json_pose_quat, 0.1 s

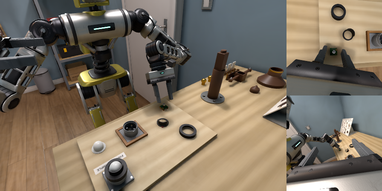R 361 -247 1151, 18 98 -7, 98 -19 -12, 110. L 404 126 884, 47 -9 -88, -17 -98 0, 46. Base. Camera 812 -201 1244, -73 40 -55, 51 86 -5
{"right": {"position": [0.361, -0.247, 1.151], "rotation": [0.466, -0.588, -0.435, -0.498], "gripper": 0.110}, "left": {"position": [0.404, 0.126, 0.884], "rotation": [0.024, 0.965, -0.084, 0.247], "gripper": 0.046}, "base": [0.000, 0.000, 0.000]}

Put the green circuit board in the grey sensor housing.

{"left": {"position": [0.404, 0.126, 0.881], "rotation": [0.022, 0.965, -0.085, 0.248]}}
